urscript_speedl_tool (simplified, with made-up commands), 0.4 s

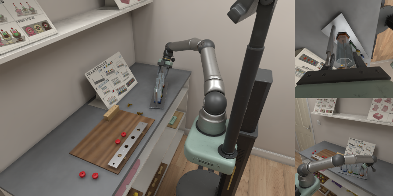R 74 737 1370, -33 87 -38, 76 0 -65, 59. Camera 1671, -3 57 82, 100 5 0

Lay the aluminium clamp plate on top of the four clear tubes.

speedl(in_tool([-0.047, 0.002, -0.066, 0.00, 0.00, 0.00]), a=5)
rq_move(94)
